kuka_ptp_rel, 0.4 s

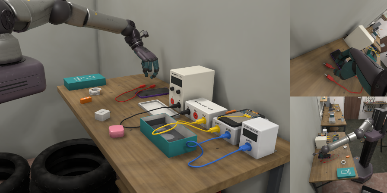R joints -29 89 -64 38 30 73 94, 727 21 67, 3 0 -100, 2 -100 0, 21, tips 15 29 124, 24 64 125, 6 65 125, -10 40 66, -21 39 60. Torso joints 791. Base. Camera -229 -730 408, 73 59 -35, 63 -78 0

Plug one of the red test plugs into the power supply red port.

PTP_REL {A1 3.10, A2 3.86, A3 0.83, A4 -5.37, A5 -0.23, A6 -2.01, A7 0.73}
GRIP(20.8)
